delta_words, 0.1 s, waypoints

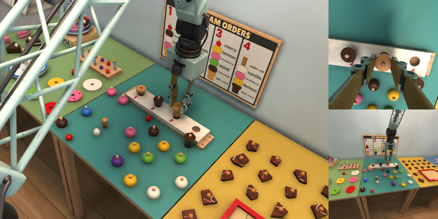R 127 787 899, -1 100 0, 76 1 -65, 41. Camera 883, 6 67 74, 100 -9 0

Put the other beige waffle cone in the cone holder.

R left 1 down 1 tipright 1 close 9
